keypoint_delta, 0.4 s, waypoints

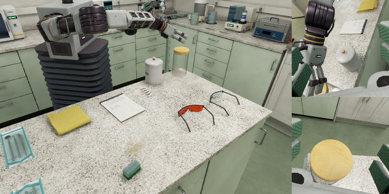R 216 353 1223, 79 52 33, 39 -1 -92, 112. L 39 214 1327, -24 40 -89, -93 18 33, 112. Camera 608, 0 54 84, 100 0 0

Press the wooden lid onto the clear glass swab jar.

R481476492499500501499500501 L500500500500500499500500499
